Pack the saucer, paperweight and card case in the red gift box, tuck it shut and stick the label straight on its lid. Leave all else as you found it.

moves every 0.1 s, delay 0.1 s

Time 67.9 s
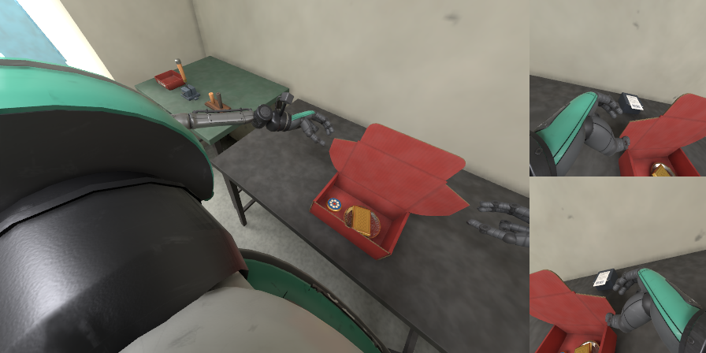C554 R625599293449549571578491562044t515517625i524576625m506577625r490540566l479539560e567601193 L550600362575549455445509417044t515482625i524424625m506423625r490460566l478461559e426560328 E543553

E482499
E453497
E419495
E392493
E381493
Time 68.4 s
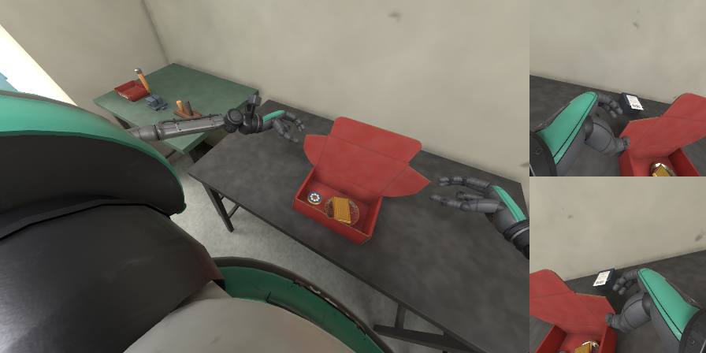C553 R603599325431549553557491582044t515517625i524576625m506577625r490540566l479539560e576601212 L512600370584549478470509405044t515482625i524424625m506423625r490460566l478461559e402560303 E526552

E387493
E411495
E446497
hold
hold
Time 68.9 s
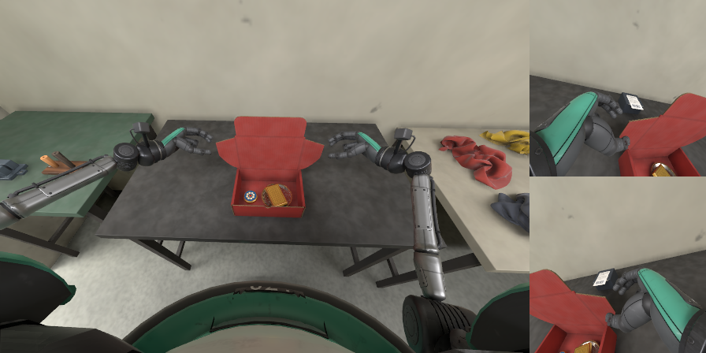C552 R553600359415549519517491598044t515517625i524576625m506577625r490540566l479539560e577602246 L452600361586549516513509401044t515482625i524424625m506423625r490460566l478461559e381561254 E501550

hold
hold
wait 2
R493503501t500505500i500497500m500496500 L507504501t500495500i500503500m500504500
R486507503t500510500i500492500m500491500 L514508503t500490500i500509500m500509500
R484509504t500513500i500488500m500488500 L516509504t500487500i500512500m500512500
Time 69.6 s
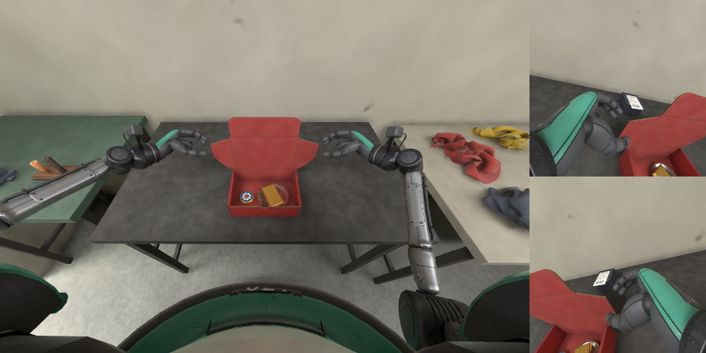C552 R550601360415549518516491598040t515520625i524575625m506575625r490540566l479539560e575602247 L453602361585549516514509401040t515480625i524425625m506426626r490460566l478461559e382562255 E501550

R484509504501500500500t500505500i500489500m500490500 L516509503501500500500t500498500i500503500m500502500
R484509503t500505500i500495500e497501499 L516509503t500493498i500503499m500504498r500500499l500500499
R484508503t500502499m500499499e504499499 L515509503t500499500i500503500m500503500r500501500l501500500
R491504502t501512497i499496499m500495498r500500498l500500498e505499499 L509505502t500496499i500503500m500503500r500500499
Rt500501500i500499500m500499500r500501500l501500500 L503502500t501490498i499505499m500505499r500500498l500500499
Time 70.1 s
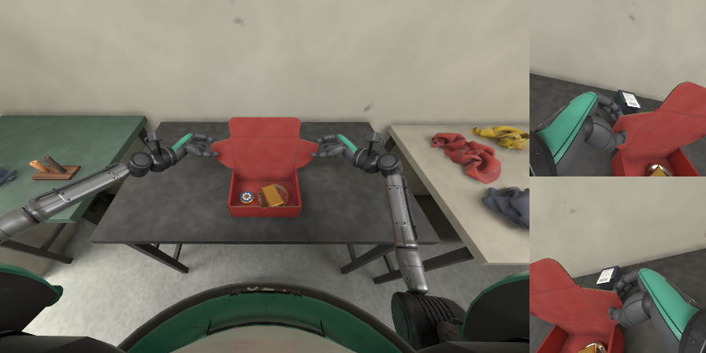C552 R541605362415549518516491598018t515530624i524564625m506563625r490540566l479539560e575602246 L461606363586549517514509401020t515470624i524435625m506435625r490460566l479461559e385565259 E501550

R500500500t500506498i499496499m500496499r500500499l500500499 Lt500499500i500502500m500502500r500499500l500500501
Rt499496501i500501501m500502501r500500501l500500501 Lt500499500i500502500m500502500l500500501
Lt500493498i500505499m500505499r500500499l500500498
Lt500501500i500501500m500501500r500500501l500501500
L499500500t500504501i500499500m500499500l500500501
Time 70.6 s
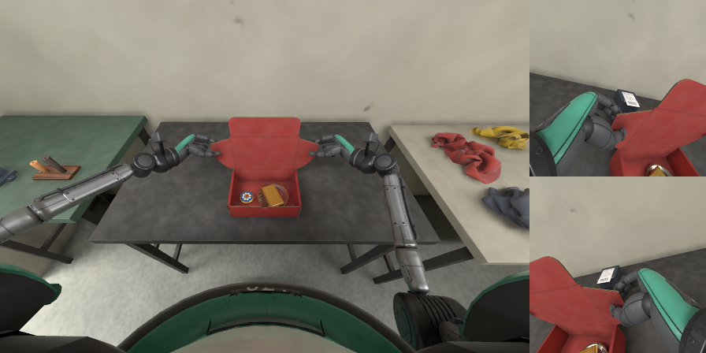C552 R541605362415549519516490598015t515532624i523562626m506562625r490540566l478539559e575602246 L461606363585549517514510401007t516463623i523440624m506440624r490459565l479461558e385565259 E501550

Li500497501m500497501r500500501
hold
hold
Rt500504500i500494499m500495500 Lt500496500i500505500m500504500
hold
Rt500504500i500494500m500495500 Lt500496500i500505500m500505500
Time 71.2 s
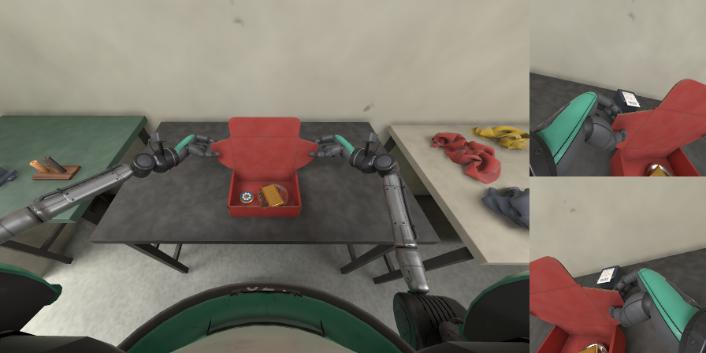C552 R541605362415549519516490598012t515533624i523560625m506560625r490540566l478539559e575602246 L461607363585549517514510401012t515467624i523440625m506440625r490460566l479461560e385565258 E501550

Rt500504500i500496500m500495500 Lt500496500i500505500m500505500
Ri500496500m500495500 Li500505500m500505500
Rt500504500i500495500m500495500 Lt499497500i500505500m500505500
Rt500504500i500496500m500496500 Lt499496500i500504500m500504500
Rt501504499i500499499m500498499 Lt500497499i500502499m500501499l500500499
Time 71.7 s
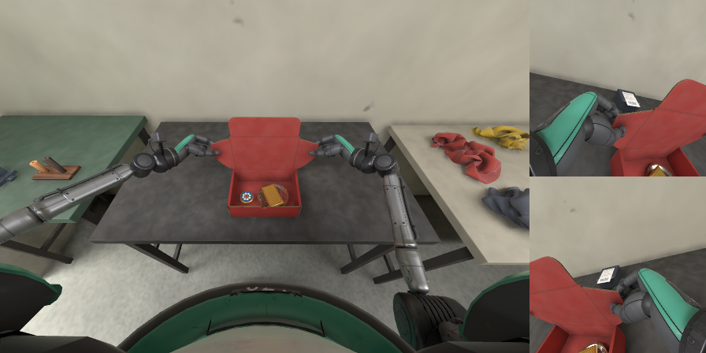C552 R541605362415549519516490598001t515538625i524553626m506554626r490540566l478539559e575602246 L461606363585549517514510401001t515463624i524447626m507447626r490460566l479461560e385565258 E501550

Rt501512495i499496497m500495496r500500498l501500498 Lt501489496i499505497m499504497r500500498l500500498
Rt502519492i498492496m499492495r500500497 Lt502481492i498509496m499508495r500500497l501500497
Rt502520491i498491496m499491494l501500497e511497498 Lt502480492i497510496m499509495
Rt502519492m499490495r500500497e529491497 Lm499510495r500500497l501499497
R501498500i497491496r500500497l501500497e541485498 Li497511495r500500497
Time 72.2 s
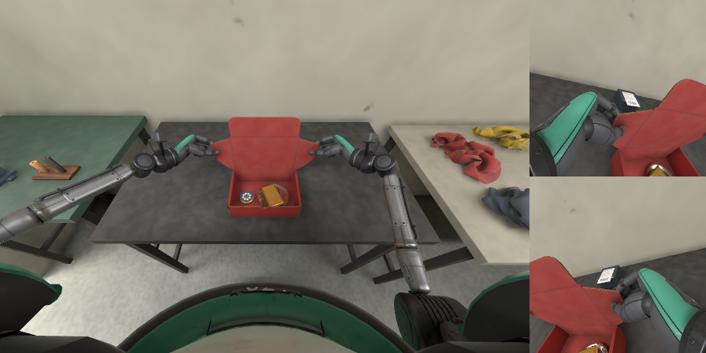C552 R541605362415549519516490598000t515540623i524553625m506553625r490540563l479539557e580601246 L461607363585549517514509401000t515460624i524447625m506447625r490460563l479461557e385565258 E501550

Rr500500497e543481500 Ll500500498
R501498500501500500500r500500497l500500498e541478502 Lt503481492r500500497l500500498
R501498501r500500497l500500498e538475504
Re536472507 Lr500499497l500499498
Rr500501498l500501498e532471508
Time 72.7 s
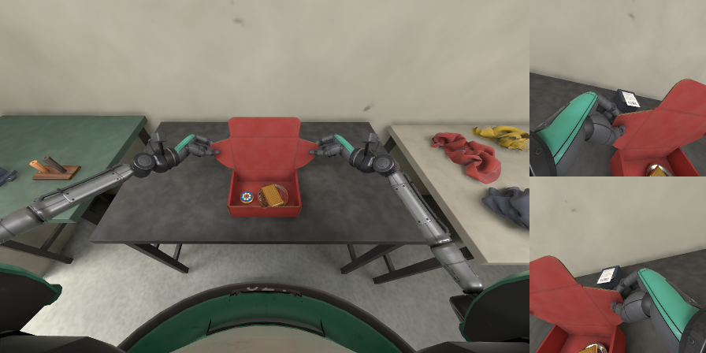C552 R541606362415549518516490598000t515540623i523553625m505553625r490540559l479539553e601588248 L461607363585549517514510401000t515460624i524448625m506448625r490460559l479460554e385565259 E501550

R501497500e528471509 Li497510496l500499498
Re525470511 Lr499499498
R501497501r499501499l500501499e521470512
Re517472512
Re514474511
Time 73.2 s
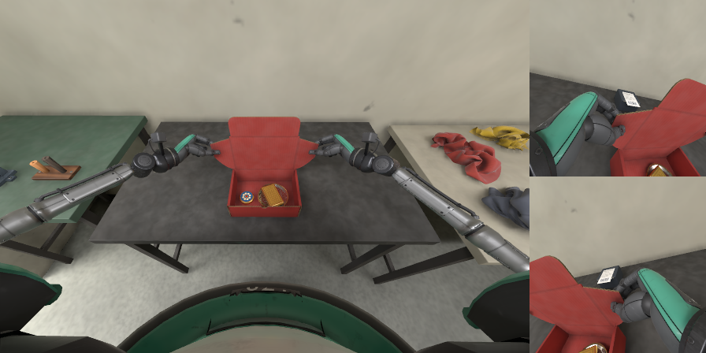C552 R541606362415549518516491598000t514540624i523553625m505553625r490541557l478541551e614573253 L461607363585549517514510401000t515460624i523447625m505448625r490458556l478459552e385565258 E501550

Rr500502499l500501499e512476510
Re509478510
R501497501e507481508
Re505484507
Re503488506
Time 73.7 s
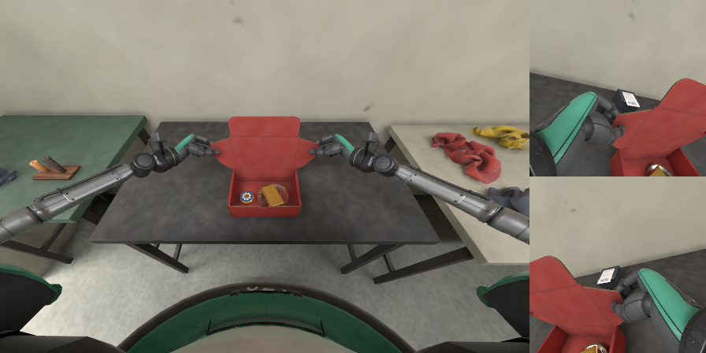C552 R541606362415549518516491598000t514540624i523553625m505553625r490543556l478542550e618562258 L461606363585549517514510401000t515460624i523447625m505448625r490458556l478459551e385565258 E501550

hold
R502498501501501500500e502492503
Re502491504
hold
hold
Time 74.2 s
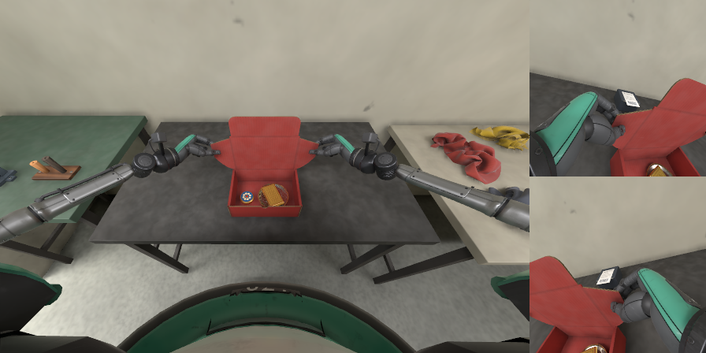C552 R541606362415549519517491598000t515540624i523553625m505553625r490543556l478542550e619559260 L461607363585549517514510401000t515460624i523447625m505448625r490458556l478459551e385565259 E501550

hold
R500497499500501499500 L504499499500499500500e496487506
R500497498500504499500 L507499498500497500500
R498497496500505500500e503491500 L500499495500494500500
R496499495500505500500 L499499493500494500500e493464513
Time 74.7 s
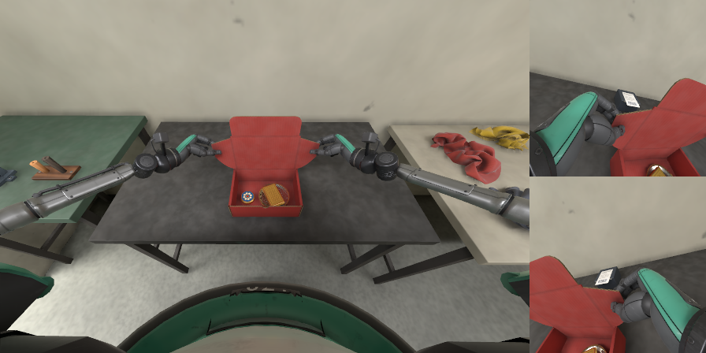C552 R542606362416550523521490597000t514540623i523553625m505553625r490543556l478542550e620555260 L463606363585549520517510402000t515460624i523447625m505448625r490458556l478459551e382556262 E501550

R496499494500506500500 L499499494500494500500e496470512
R496498494500507500500 L499500494499492500500e499477510
R495498491500511499500 L500501491499488501500e499482506
R495498488500514499500e502493501 L502501489499485502500e500487505
R494500486499515499500 L503502487498484502500e501493505
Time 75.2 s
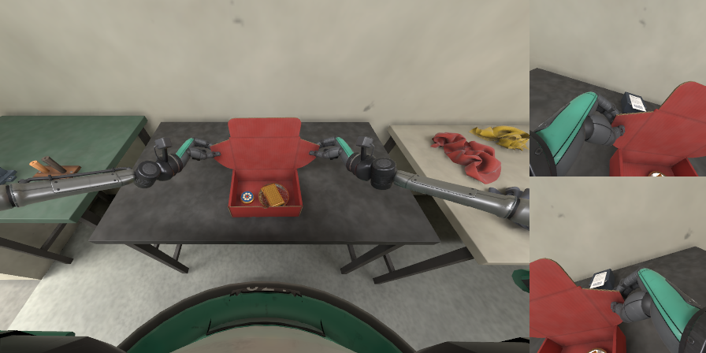C552 R541605359422551536536490593000t514540623i523553625m505554625r490543556l478542550e621552260 L462606359580550534534510406000t514460624i522448625m505447625r490458556l478459551e381544267 E501550

R493499487499516499500 L505501486499484502500
R492500488500516499500 L507501486499484501500t503482493r500499499l500499499
R490501488500516500500t504517493m500487493 L510502487500484500500
R487501487501516501500 L512503487500484500500
R485501487501516502500 L514504487500485499500
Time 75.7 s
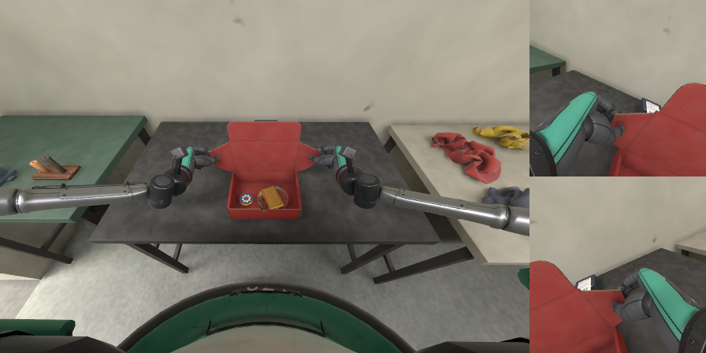C552 R539606353437553557563490577000t513541623i523553625m507555626r490543556l478542550e619556263 L463607354564552556561510421000t514459623i523448625m506446626r490457555l478458551e384546271 E501550

R484502488501515502500 L515504487501485499500
R483502489501515501500 L515505488501485499500
R482503489502515502500 L516507488501485498500
R480505488502515503500 L518509487502485497500
R479507488503515503500 L521510487502485496500t501483493i498512495e530535514
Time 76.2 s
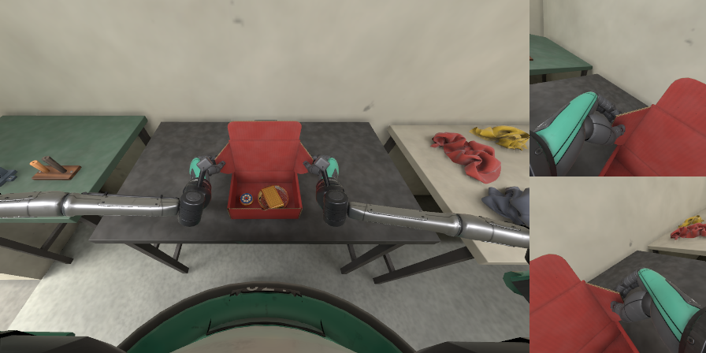C552 R534607347456549575583491555000t515540623i523554625m508552625r490543556l478542550e609568270 L468607348546549574581510443000t516460624i523447626m505448625r490457555l478458551e394555281 E501550

R478509488504515504500 L522512488503485496500e531541508
R480512488507513504500e466532504 L520516488507487495500e531542502
R483516488510509504500m498491495e471532494 L516519489510491496500t499481492m500507496e528539495
R488519488513503501500e480527486 L511521489513497499500e519533489
R493520488514498498500e490520483 L506522490514502502500e511527485
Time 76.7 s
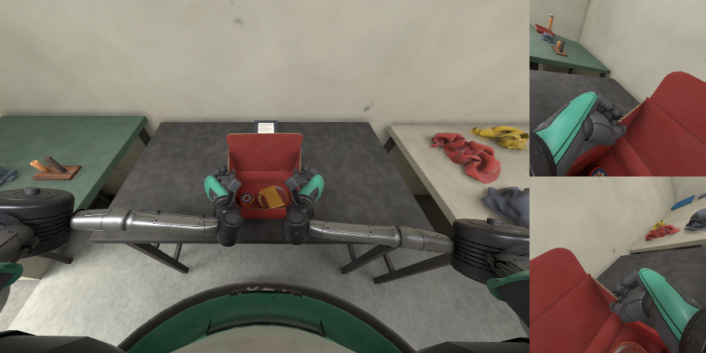C552 R527612341473535589594490532000t517539624i523555625m507553625r490543556l478542550e594583270 L475613341529535589593510465000t518461624i524445626m506448624r490457555l478458551e407575281 E501550

R500519490513495495500 L500522491513505505500e504520483
R503516493510494494500 L496519494510506506500t497482492m499507496e499513485
R501510497505495496500 L498512498e498507491
L501507501
hold
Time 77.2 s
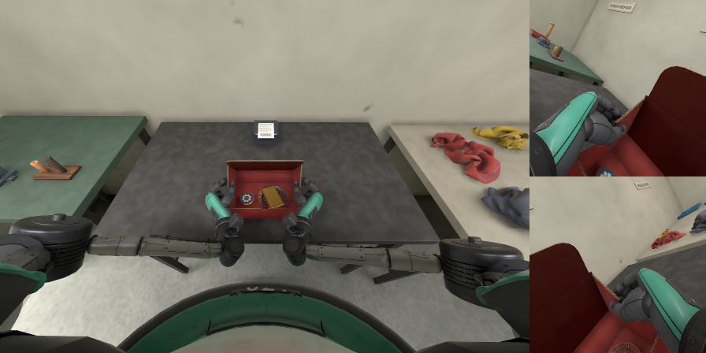C552 R528618337471520593591477534000t517539624i523555625m507552625r490543556l478542550e594586266 L474619337531520593591523464000t518461624i524445626m505449624r490457555l478458551e407580275 E501550

Rt499519492
Rt499512495i499492497m499495497 L502503502499501500500t496482492i497514494m500505498
R497501501t500503499i500498499m500499499
Rt500499500i500501500m500501500
Rt500499500i500502500m500502500
R499499499t500498500i499502500m500503500 Lt495481492
R502497491t500498500i500502500m500503500
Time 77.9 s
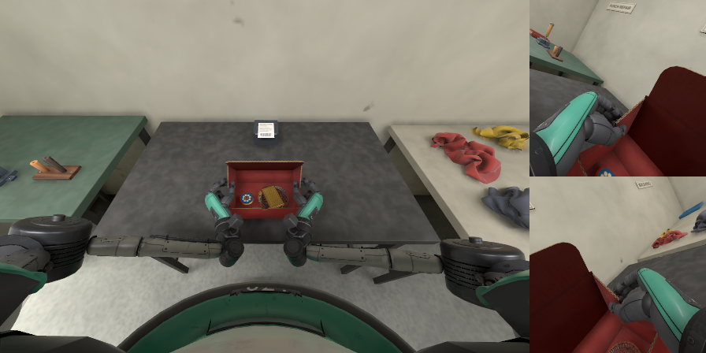C552 R528618336470521593591477534003t517537624i523558625m507553624r490543556l478542550e595586266 L474619337531520593591523464000t518461624i524446626m505450624r490457555l478458551e408580275 E501550

R505495483500500500500t499493500i500506500m500509501r500499502l500499501
R508493477t499488500i500512499m500516500r500497503l501498505
R514491477t499483501i500516500m500518501r500498506l500499504
R525488484t499481500i500517500m500518500r500499504l501498504
R536485492500499500500t499481500i500517500m500517500l501499504e532475488 L502503501t494481492i497514494m501503498
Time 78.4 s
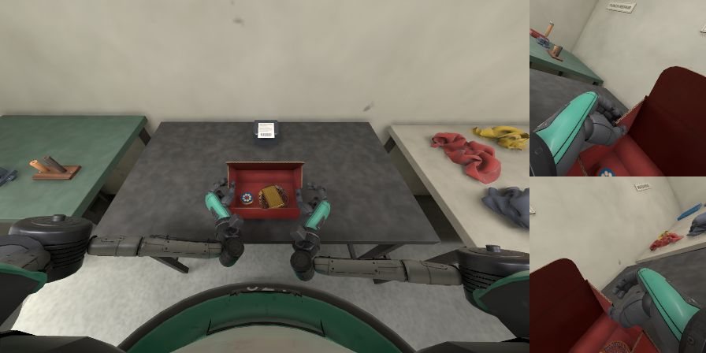C552 R534615326470521593591477535035t516523625i523573625m507572625r490540560l478540554e603582259 L474619337531521593591523464000t517461624i524446626m505450624r490457555l478458551e408580275 E501550

R542481497500498500500t499481500i500517500m500517500r500500502l501499504e537465487
R542477502500496500500t500485500i500514500m500515500r500500502e537459484
R533473512499491500500r500500502l500500502 Lt493481492i496513495m500502499
R521472520499486500500t500497500r500500502
R508474523498484500500r500500502
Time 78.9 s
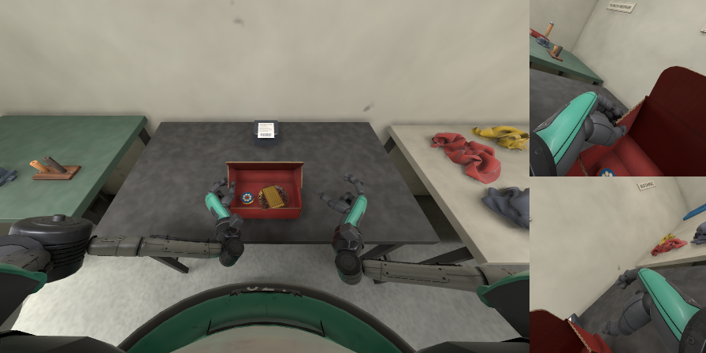C552 R553603327461523589587478544080t515499625i523594625m507594625r490541564l479539559e622560251 L474619337531521593591523464000t517461624i525446626m507449624r490457555l478458551e408580275 E501550

R498479523497484500500r500500502
R492482523497483499500
R489485522497483498500
R488486520497483498500
R488487519497483498500 Li496514494m499502500
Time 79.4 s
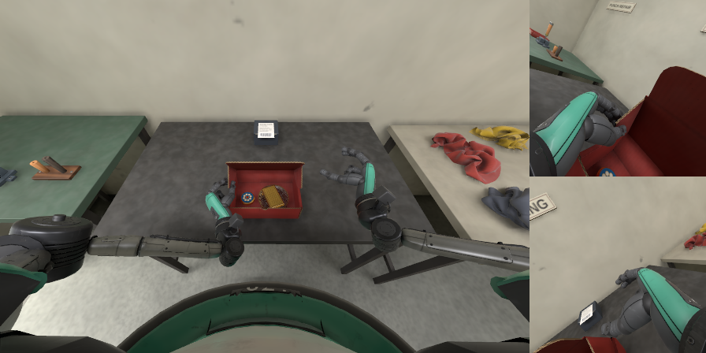C552 R549592338436527571569479570080t515500625i523594625m507595625r490540566l479539559e626548247 L474619337531521593591523464000t517461624i524446626m507449624r490457555l478458551e408580275 E501550

R488488518497483497500
R488489518497483497500
R487489517497483496500
R487489517498483496500
R487490516498483496500
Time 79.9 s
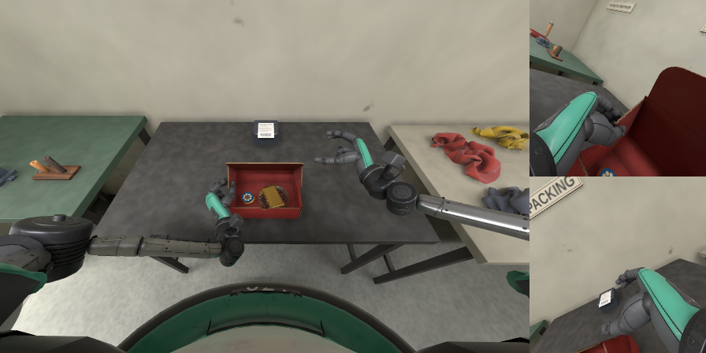C552 R542586346418535546541480589080t515500625i523594625m507595625r490540566l479539559e627545249 L474619337531521593590523464000t516461624i523446626m506449625r490457555l478458551e408580275 E501550

R487491514497484495500
R488491513498484495500
R488491513498484494500
R489491512498484494500 Lt493480492m500502499
R490490512499484494500
